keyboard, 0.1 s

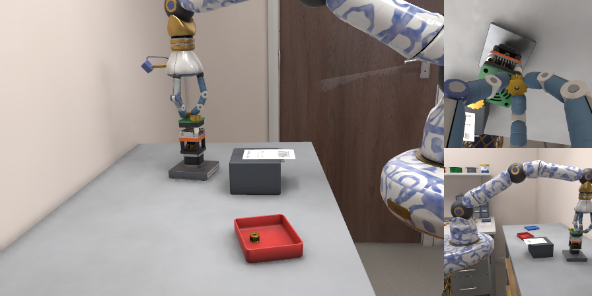R -95 163 974, 0 100 -1, 42 0 91, 19, tips 0 -19 146, 15 8 146, -14 9 146. Base. Camera 322, -1 26 97, 100 4 0

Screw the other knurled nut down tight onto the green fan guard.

> e9 x15
